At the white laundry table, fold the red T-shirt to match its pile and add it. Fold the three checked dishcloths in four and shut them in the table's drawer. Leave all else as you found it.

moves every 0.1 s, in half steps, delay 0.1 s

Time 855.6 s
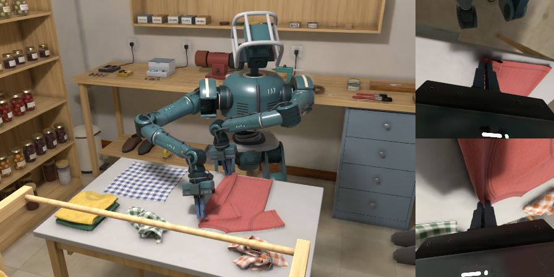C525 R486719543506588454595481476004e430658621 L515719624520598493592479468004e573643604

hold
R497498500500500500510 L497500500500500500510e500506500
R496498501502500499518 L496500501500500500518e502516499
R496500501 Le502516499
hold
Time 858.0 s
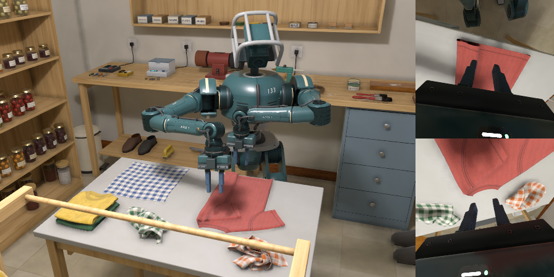C525 R503691546497594467595492470034e446646606 L532701615500600500594500467034e608639598

R580466505510502502503 L567466477497500500503
R583470505510502502500 L564466480496500501500
R585474504510502502500e581478465 L561466479494500502500
R582480504510500502500e579478472 L557468480494500502500e565480521
R574484503507500502500 L551472483493500501500e558480522
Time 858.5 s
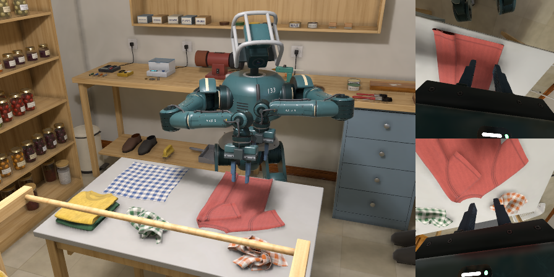C525 R527683547494597477594499467037e466641596 L551691608498600495594501467037e627634602

R561490504506500500500 L541476486494500500500e545484519
R545494501506500500500 L531482490496500501500
R524496501 L516490494497500500500
R508498501
R500500500
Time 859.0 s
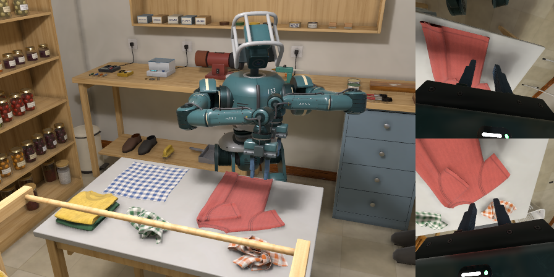C525 R537681548493598481594501467037e476639594 L558687606497600492594500467037e635632605

hold
R502504499 L500502500
R505516496497500500500 L500512500
R509530492494500502500 L500526503503500500500
R514546488493500504500 L500540503
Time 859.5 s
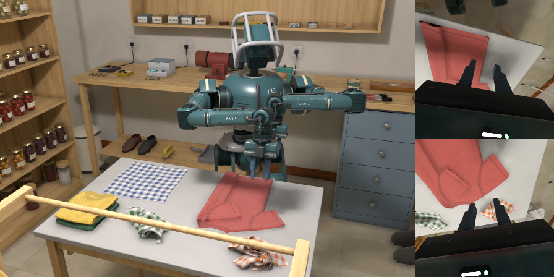C525 R538683547493598479594500467037e477641593 L558689606497600492594500467037e635633605

R517558486490500503500 L501550504504500499497
R520568483488500502500 L501558504504500499497
R523574481487500503500e523528496 L501562504504500499500e499520496
R524578479488500505500 L502566506506500498500e490532495
R523576481488500505500 L501564504
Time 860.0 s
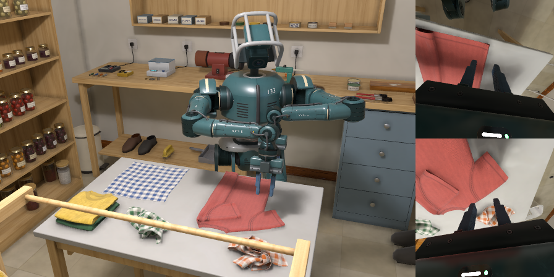C525 R543700543489595470594500467037e483649592 L558703607498600496594500467034e634641603

R521572482487500503500 L500560506504500499500
R521562485487500503500 L501552504504500499497
R517550489491500502500 L501544504503500497497
R512538492494500502500e518516503 L500534503502500499500
R505528496496500501500e511508501 L500524503
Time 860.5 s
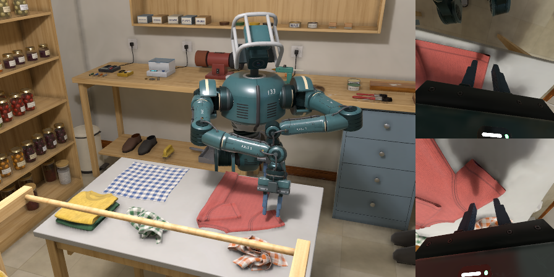C525 R548717539486591461594500467037e490657593 L558718609500600500594500467031e632649602

R503520497 L500518500
R499518498 L500516500
R500514500 L500514500
R500508500500500500497
L502508499
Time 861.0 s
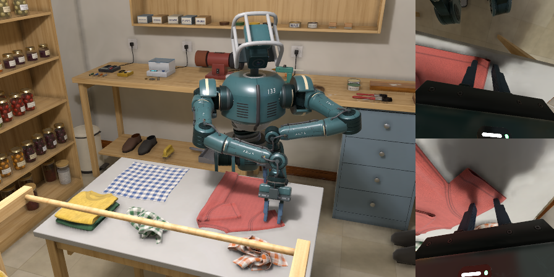C525 R549721538486590460594500467034e490658593 L558721609500600500594500467031e632651602

hold
hold
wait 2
R496506501502500499493 L497506500500500500495
R494506502502500499490 L496506501500500500489
R491506502502500499490 L494508502500500497500
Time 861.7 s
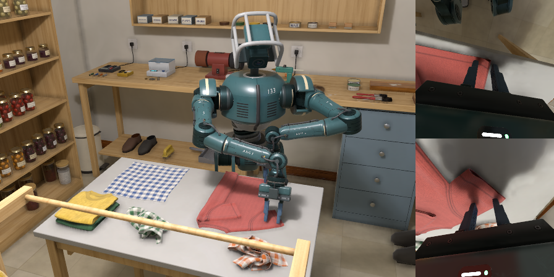C525 R548721539486590460594500467034e490658593 L557722609499600500594501467020e632651602

R490506503 L496506501500500497491
R490506503 L494506502
R490506503 L496508501499500498497
R491506502500500500490 L496508501
R491506502500500500490 L496506501502500499495
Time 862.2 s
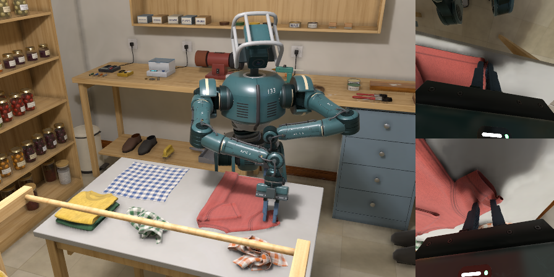C525 R546721539486590459594500467016e487658593 L556721610500600500594500467004e630651602

R491506502501502502490 L494508502
R494506502503500500493 L496508501
R497506500502500499495
R497506500
hold
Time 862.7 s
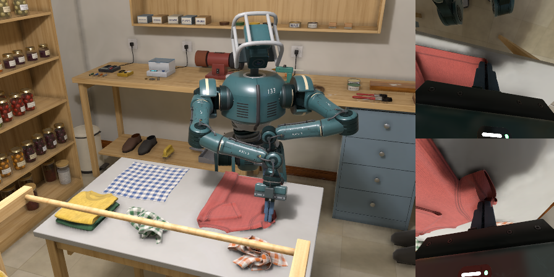C525 R545721540486591460594499467002e486658593 L555721610500600500594500466003e629652601

R497504500 L498506501
R494492502 L498500501499498498500
R490476503499498498500 L497494503499498496500
R488464502499498496500 L496488501499500496500
R490462503499498496500 L496484501499500496500
R490464503499498496500e479476500 L498484501499500496500
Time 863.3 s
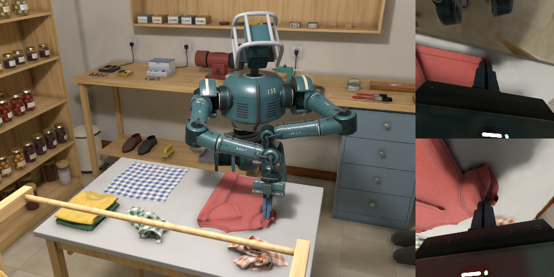C525 R543716540489591459595497468002e481656593 L554720610502600499594497467003e626650600

R490466503499498496500 L498484501499500496500
R493480501
R498494501 L497496500499500498500
L500500500
L500500500
